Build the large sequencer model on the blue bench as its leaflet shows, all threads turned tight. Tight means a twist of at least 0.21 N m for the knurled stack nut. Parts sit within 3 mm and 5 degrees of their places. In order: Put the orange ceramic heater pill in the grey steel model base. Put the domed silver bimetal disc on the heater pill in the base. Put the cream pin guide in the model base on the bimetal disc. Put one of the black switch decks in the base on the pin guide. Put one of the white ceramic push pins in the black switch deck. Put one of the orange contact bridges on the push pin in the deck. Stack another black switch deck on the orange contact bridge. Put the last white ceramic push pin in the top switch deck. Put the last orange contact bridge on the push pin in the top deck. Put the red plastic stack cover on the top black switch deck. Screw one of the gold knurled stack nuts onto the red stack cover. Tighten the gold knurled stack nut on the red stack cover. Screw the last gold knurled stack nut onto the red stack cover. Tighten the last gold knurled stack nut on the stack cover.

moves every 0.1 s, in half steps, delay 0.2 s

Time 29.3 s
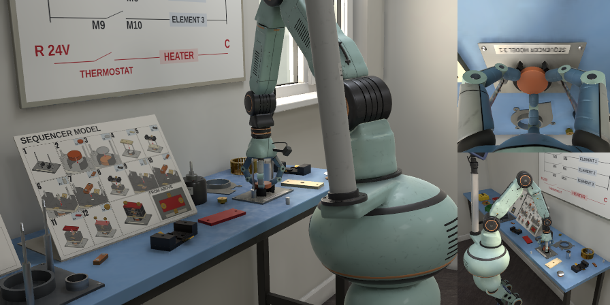C511 R519603649500600500407500462044t500469633i525515633m474515633e536462614

R500496500t500495506i504502502m496502503
R500492500t500496504
R500474500t500493504m499501501
R500452500t500497501i501501502m499501502
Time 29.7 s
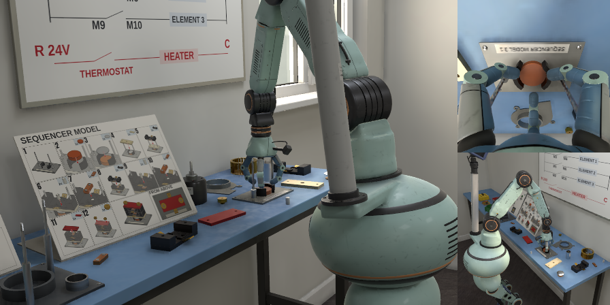C511 R519602649500600500407500463051t500466637i528517634m470517635e536461613

R500422500t500501498i502501503
R500400500t500503497
R501394499
R501406499
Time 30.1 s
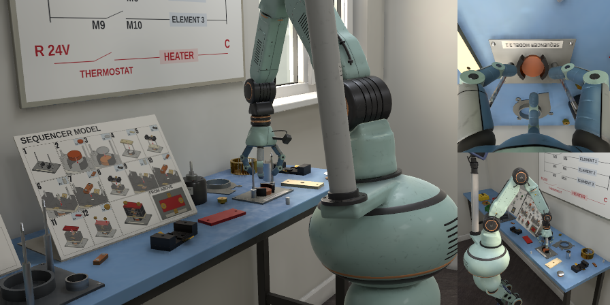C511 R519589649500600500407500463056t500463638i531518637m469518637e542453602

R500442500
hold
hold
hold
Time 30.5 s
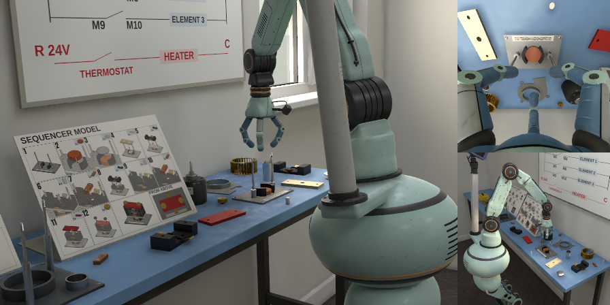C511 R519572649500600500407500463055t500464637i531518638m469518638e547448594

R522500515t500498504i505503507m495503507
R545502534t500491510i508504509m492505509
R568514550500498500500
R582526561
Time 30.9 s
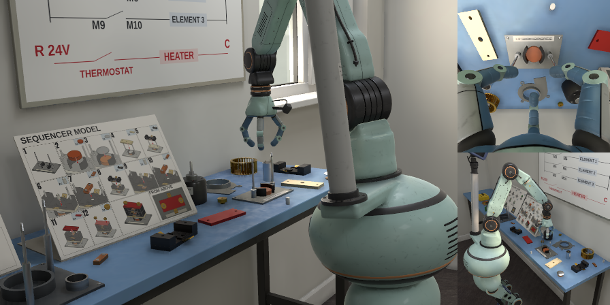C511 R522573652500600500407500462062t500463640i534520642m466520642e548449596

R590532568
R594536569
R597538572
R597540572
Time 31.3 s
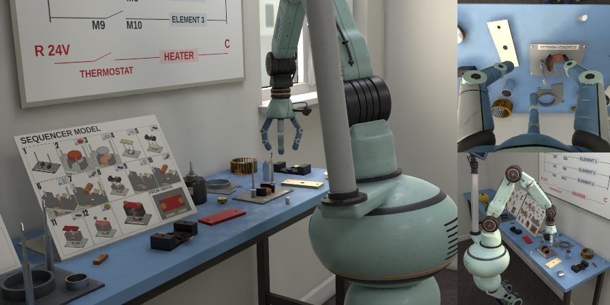C511 R540578665499600499408499462074t500455647i539522646m461523646e552453608

R594540569501498499500
R594540569
R590540565
R582542561
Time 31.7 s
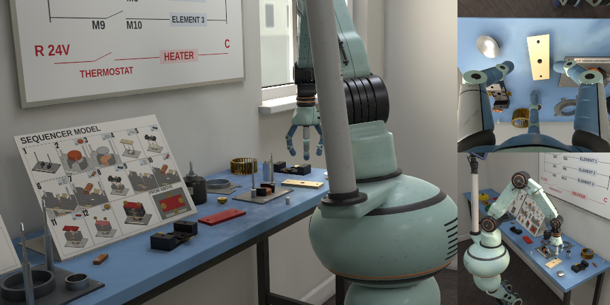C511 R560587680499600499408499461074t500455647i539522646m461523646e560462623

R561538546
R542530531
R519516515
R506506505
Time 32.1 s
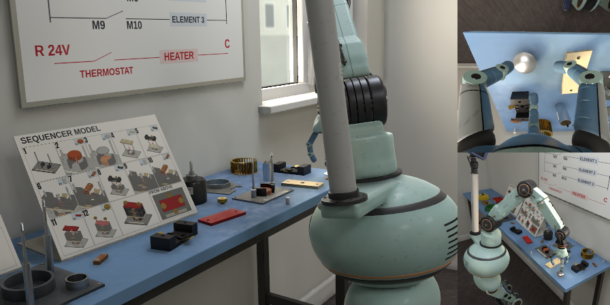C511 R576595692499600499408499461074t500455647i539522646m461523646e567471633

hold
hold
hold
R501504499
R501508499
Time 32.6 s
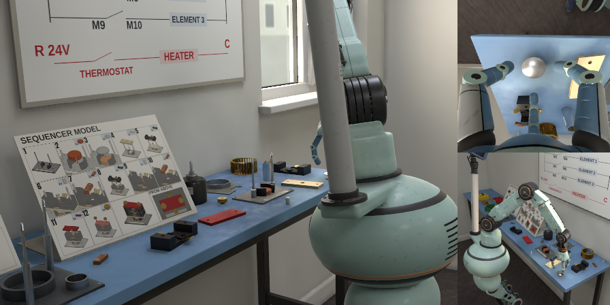C511 R578597693500600500408500461074t500455647i539522646m461523646e567472633

R501510499
R501512499
R501512499
R500510500
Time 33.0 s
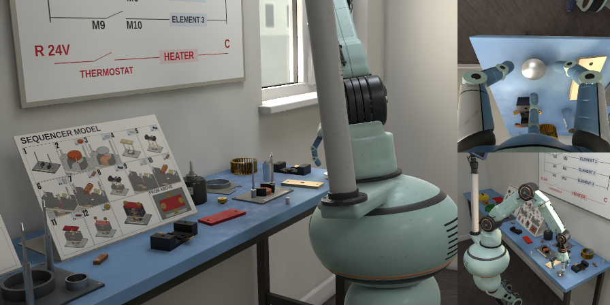C511 R578598693500600500408500461074t500455647i539522646m461523646e567473634

R500510500
R500510500
R500510500
R500510500
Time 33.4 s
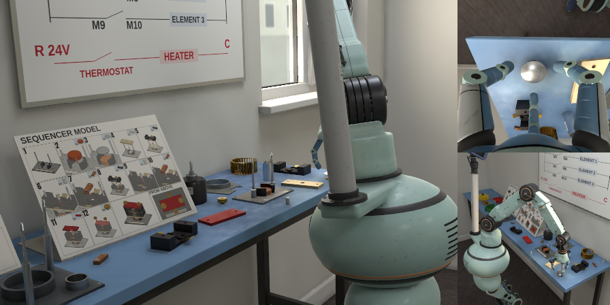C511 R578601693500600500408500461074t500455647i539522646m461523646e568474635

R500510500
R500510500
R500510500
R500512500
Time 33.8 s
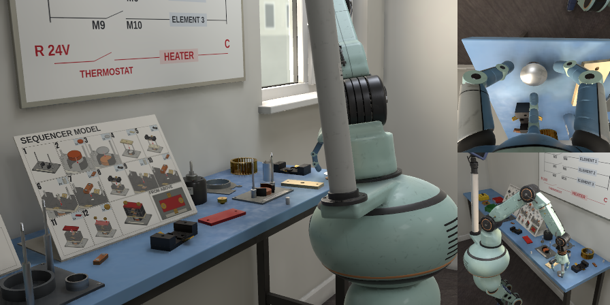C511 R578603693500600500408500461074t500455647i539522646m461523646e568475636

R500512500
R500510500
R500510500
R500510500
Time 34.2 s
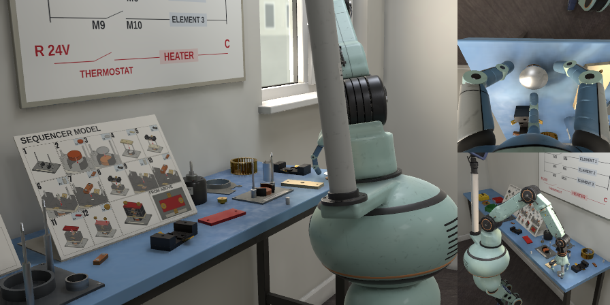C511 R578605693500600500408500461074t500455647i539522646m461523646e568476637

R500510500
R500510500
R500500500
Rm500499500
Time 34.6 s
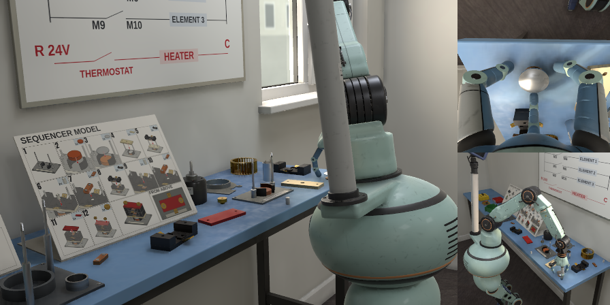C511 R578607693500600500408500461074t500455647i539522646m461523646e568477638

hold
hold
hold
Ri500501500
Rt500504496i496498496m504498497
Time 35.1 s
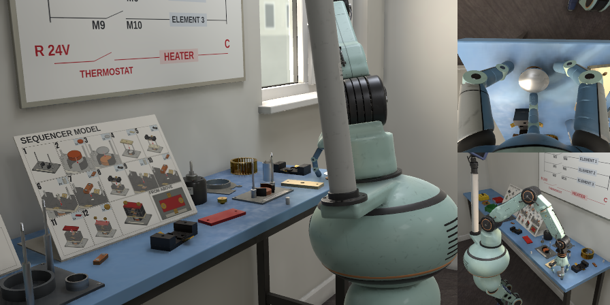C511 R578607693500600500408500461074t500455647i539522646m461522646e568477638

R500498500t500505495m504498496
R500496500t500505494i495497494m505498494
R500496500t500505494i496498494m504498494
Rt500505494i496498494m504498494
Ri496498494m504498494
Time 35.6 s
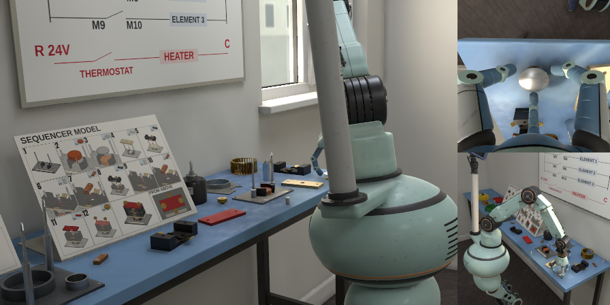C511 R578606693500600500408500461060t500462640i533519640m467519640e568477638

Ri496498495m504498495
Rt500501498i496498496m504497496
Rt500502498i496498498m504497498
Rt500503497i496498499m504498499
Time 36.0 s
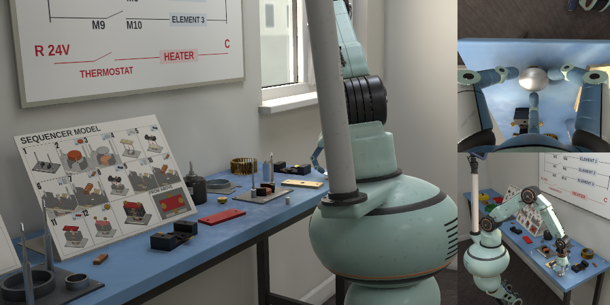C511 R578606693500600500408500461048t500466635i527516633m473516633e568477638

Rt500504498i496497500m505498500
Rt500504499i496497500m504498500
Rt500499501i500499500m501500500
Rt500501500i497498498m503498498
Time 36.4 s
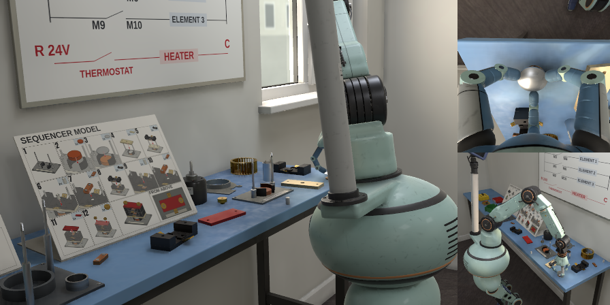C511 R578606693500600500408500461042t500468633i524514633m476514633e568477638

Rt500503499i495497497m505497497
Ri495498497
hold
hold
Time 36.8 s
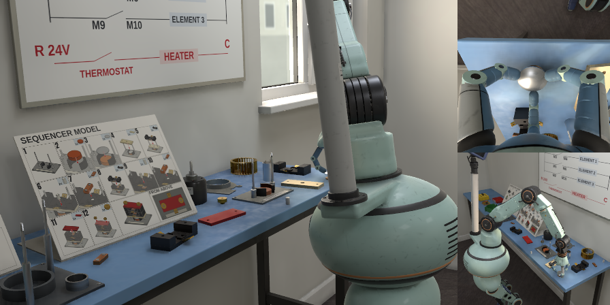C511 R578606693500600500408500461042t500468634i524514633m476514633e568477638

R500498500i495498498
R500494500
R500490500
R500488500
R500482500
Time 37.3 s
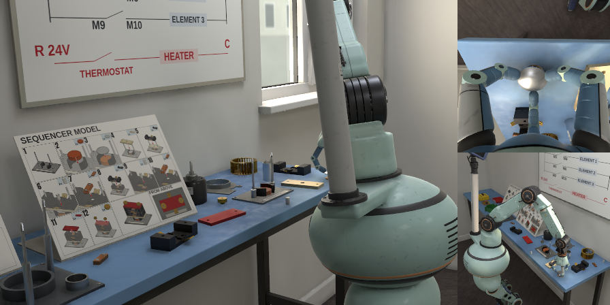C511 R578606693500600500408500461042t500468634i524514633m476514633e568476637

R499476499
R483468486
R462460473
R439452457
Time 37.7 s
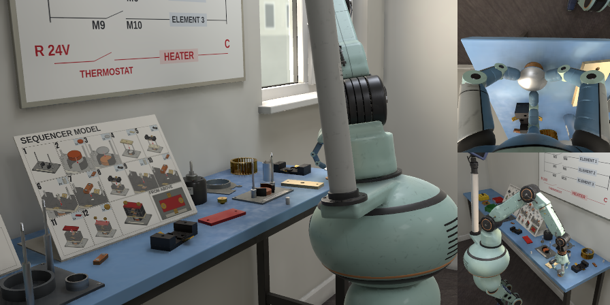C511 R578601692500600500408500461042t500468634i524514633m476514633e567473634

R423448444
R413448438
R410448435
R408448435
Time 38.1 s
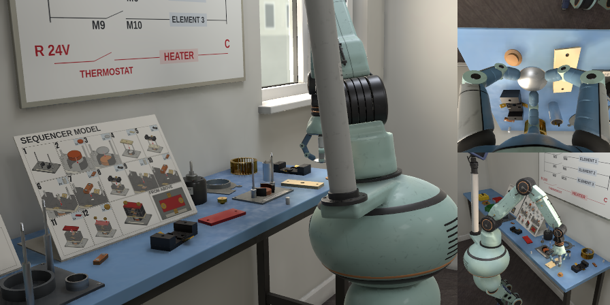C511 R564591682500600500408500461042t500468634i524514633m476514633e559462622

R408450435
R409450433
R409450433499502501500
R410454435
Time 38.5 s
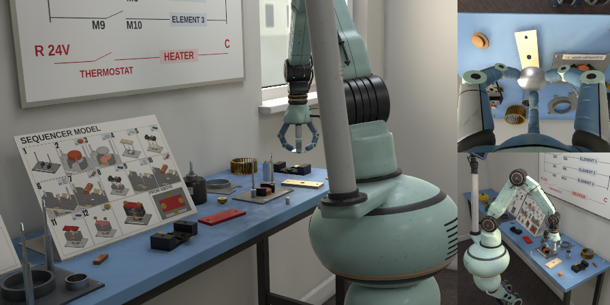C511 R544580668500600501408501461042t500468634i524514633m476514633e551452606

R416460440
R428484448
R441516461
R464556477
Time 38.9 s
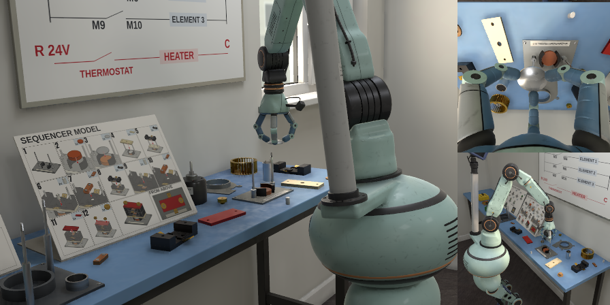C511 R526570654500600501408501462042t500468634i524514633m476514633e548448594

R484588491
R494600497
R497598500
R500580500
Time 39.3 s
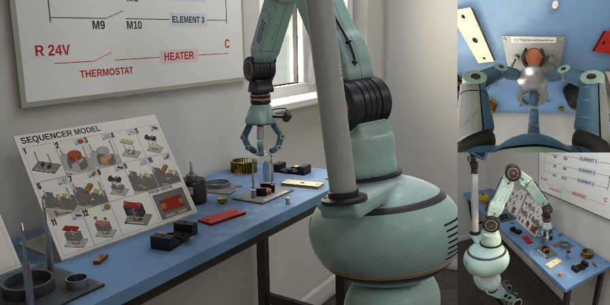C511 R519584650500600500408500462042t500468634i524514633m476514633e541454603

R503556500
R501528499
hold
hold
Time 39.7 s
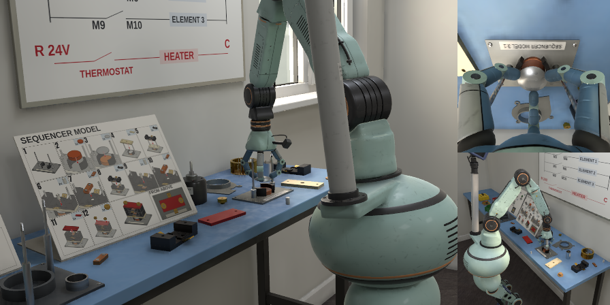C511 R519600649500600500408500462042t500468634i524514633m476514633e537461612

hold
hold
R500504503
R500506503
R499508501
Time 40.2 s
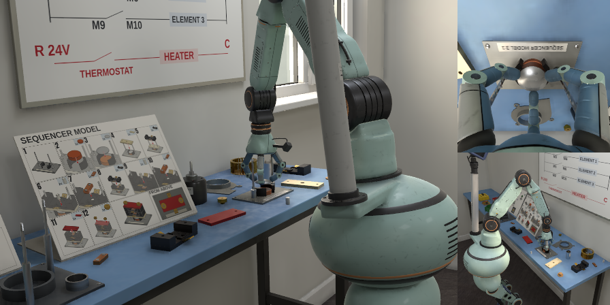C511 R519601650500600500408500462042t500468634i524514633m476514633e537461612

R499510501
R500510500
R500508500
R500508500
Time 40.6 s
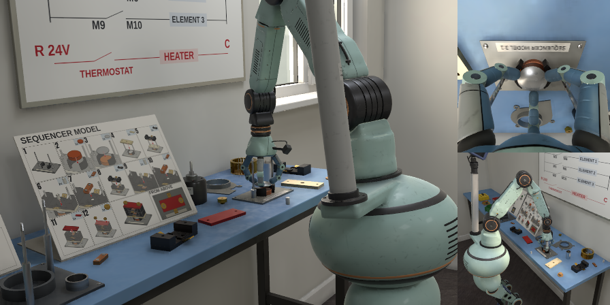C511 R519602650500600500408500462042t500468634i524514633m476514633e536462614

R500508500
R500498500t500504499m504496498
hold
hold
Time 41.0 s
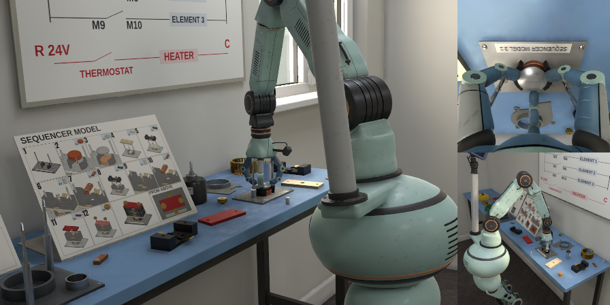C511 R519603650500600500408500462042t500468633i524514633m476514633e536462614

hold
R500500500
hold
Rt500502499i498499499m502498499
R500498500t500500501i499500500m501500500
R500496500t500498503i502501500m498501500
R500496500t500494506i504502500m496502500
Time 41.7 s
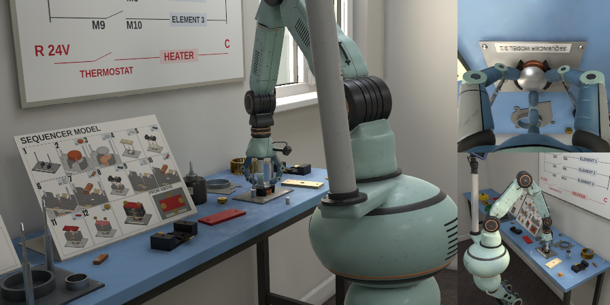C511 R519603650500600500408500462043t500468634i524514633m475514633e536462614

R500496500t500498503i507504505m493504505
R500496500t500496502
R500486500t500494501m497502503
R500464500t500493501
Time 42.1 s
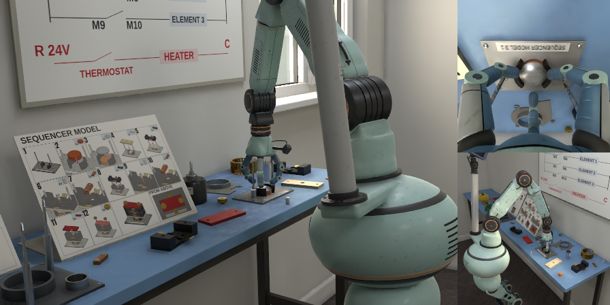C511 R519602650500600500408500462054t500465638i530518637m469517637e536462613

R501436499t500500499
R501410499t500503499
R500396500
R500396500
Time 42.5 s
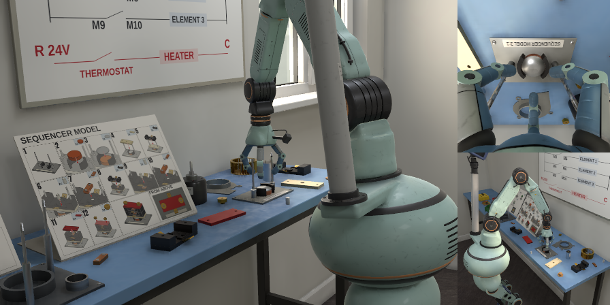C511 R519589650500600500408500462057t500462638i531518638m469518637e541454604

R500424500
R499466501
hold
hold
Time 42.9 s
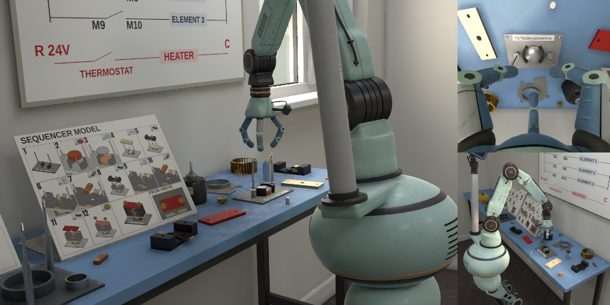C511 R519573650500600500408500462056t500464638i531518638m469518637e547448594

hold
Rt500498501i502501501m498501501
Rt500489507i511506507m489507507
Rt500471511i525514511m475515511
Rt500462507i532518508m468519508
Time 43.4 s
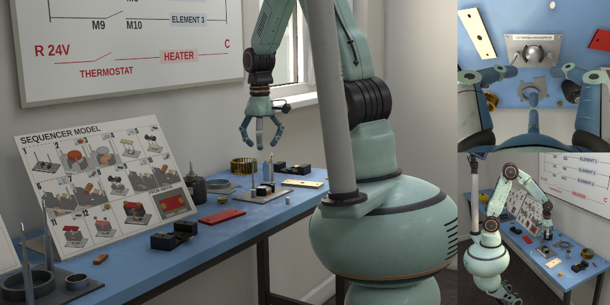C511 R519573650500600500408500462064t500460640i534520640m465520640e547448595

Rt500472502i527515502m473516502
Ri516509498m484509498
Rt500492498
Rt500496499
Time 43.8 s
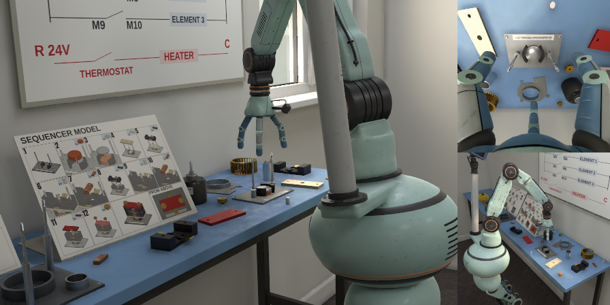C511 R519573650500600500408500462141t500422648i568539648m431540647e547448595

hold
hold
R519504509500508500500t500513500i490494500m510494500
R540510519500518500500
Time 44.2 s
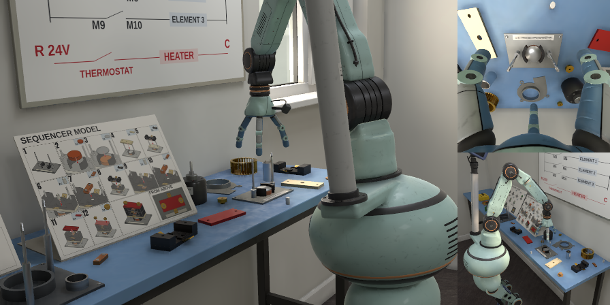C511 R519573650500600500408500462142t500418646i570541647m429541647e547448595

R560524529500532500500t500511500i491495500m510495500
R573540536501544499500t500506499i491495499m509495499
R575546537501552499500t500505500i491495500m510495500
R575548537500556500500t500505500i491494500m510494500
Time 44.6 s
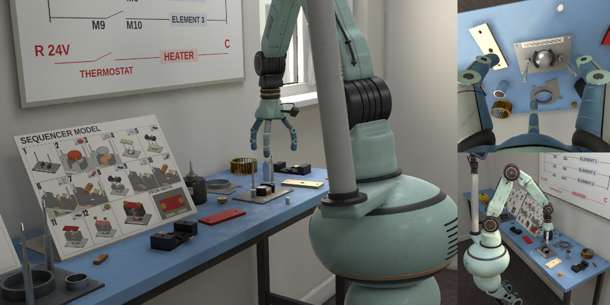C511 R531578656500600500401500483118t500433647i558534647m442534647e548450600

R575548537500558500500t500506500i490494500m510494500
R573550536501556499500t500507500i490494500m510494500
R573552536501552499500t500508500i490494500m510494500
R568552536501546499500t500508500i496498500m504497500
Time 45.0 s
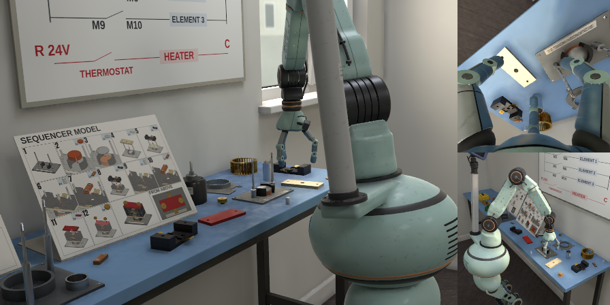C511 R547589664500600500404500526094t500441647i546526647m455526647e552456612

R553548528501534499500t500508500i496498500m504497500
R536538517501518499500t500508500i496498500m503498500
R519522507501508499500t500501500i498499500m502499500
R504508501t500502500i493496499m507496499
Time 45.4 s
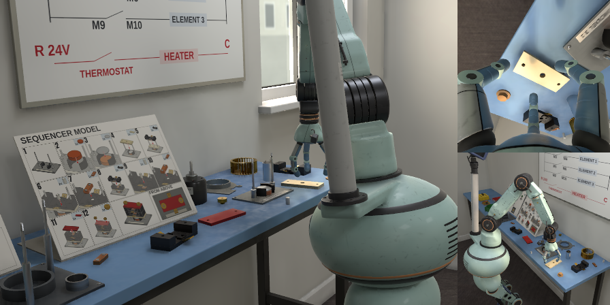C511 R559599670500600500413500550077t500451647i540523647m461522647e556463623

Rt500505500i499499500m501500500
Rt500504500i496498500m503498500
Rt500504500i502501500m498502500
R499504499m498501500
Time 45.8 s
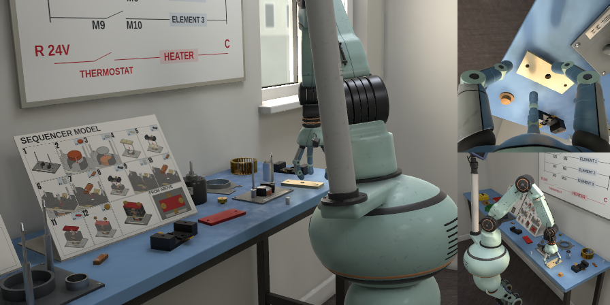C511 R559600670500600500414500551069t500455647i536521647m464521647e557463624

R499508499t500501500
R499510499
R499510499
R499510499
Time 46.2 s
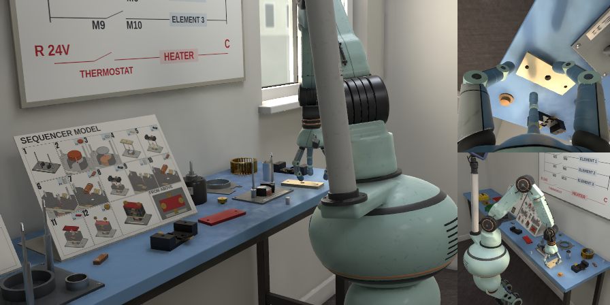C511 R559601670500600500414500551071t500456647i538522646m462521646e556464625

R499512499
R499512499
R499512499
R500510500
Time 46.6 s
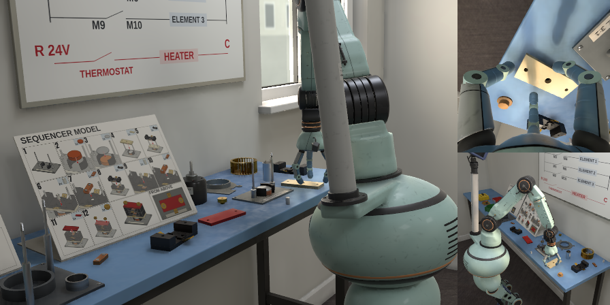C511 R559604670500600500414500551071t500456647i538522646m462521646e556465626

R500510500
R500510500
R500510500
R500512500
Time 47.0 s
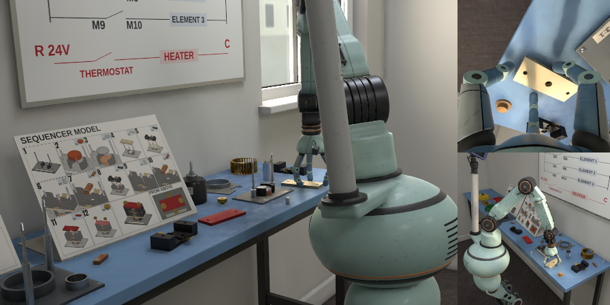C511 R559606670500600500414500551071t500456647i538522646m462521646e556467628

R500512500
R500500500
hold
R500500500
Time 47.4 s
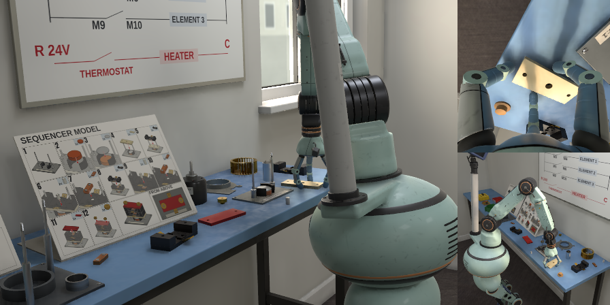C511 R559607670500600500414500551071t500456647i538522646m462521646e556467628

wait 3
R500502500t500505500i496498500m504498500
R500504500
Rt500505500m504498500
Rt500505500i496498500m504498500
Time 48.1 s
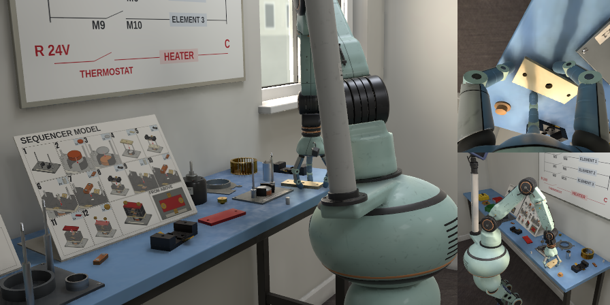C511 R559607670500600500414500551068t500459647i537521646m463521646e556467628

Rt500505500i496498500m504498500
Rt500505500m504498500
Rt500505500i496498500m504498500
Rt500501500m500500501
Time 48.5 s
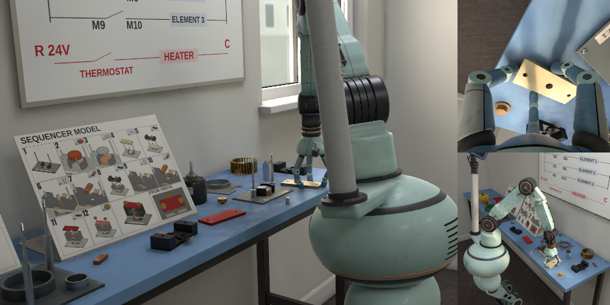C511 R559607670500600500414500551060t500464647i534520646m467519646e556467628

R500504500t500502499i499499500m501499500
Rt500508498i492495499m509495498
Rt500514496i485491496m516491495
Rt500516495i480489493m521488492
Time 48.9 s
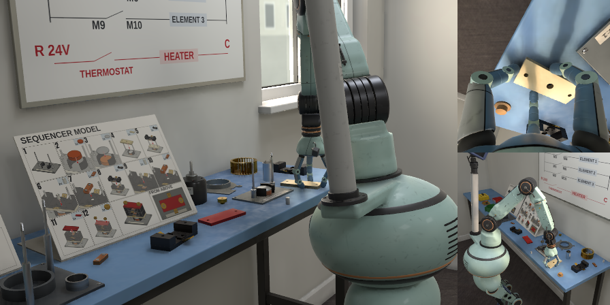C511 R559607670500600500414500551058t500465647i533519646m467519647e556467628

Ri480489493
Rt500513495m519489493
hold
R503500500
R503496500
R500492500
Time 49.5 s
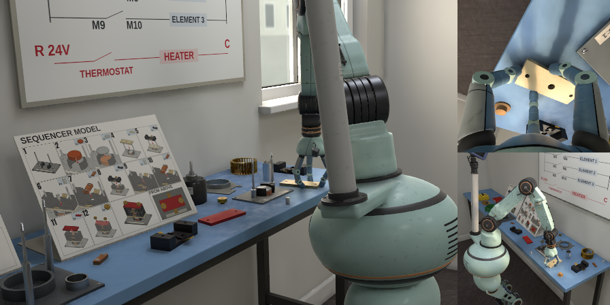C511 R559607670500600500414500551052t500469646i532518646m469518646e556467628

R499486499
R500480500
R497474500500498500500
R486460495500486500500
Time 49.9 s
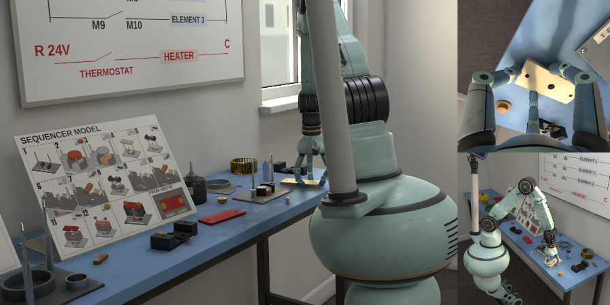C511 R559605669500600500414500551052t500469646i532518646m469517646e556466626

R474446489500470500500i480491493m520491493
R461438486500456500500
R456438483500446500500
R456442483499442501500
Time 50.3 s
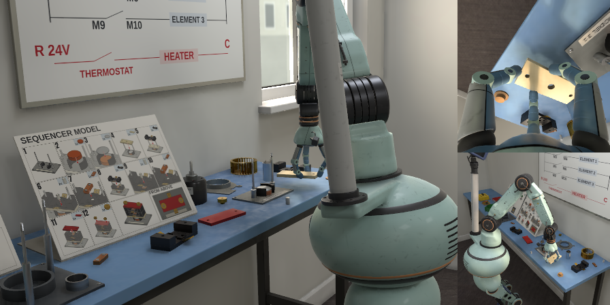C511 R555595668500600501407500537052t500469646i532518646m469518646e554459618

R459446486499442501500
R460450487500442500500
R460452484500440500500t500511497i484491495m523493493
R458452480497440500500i490493497m529495491
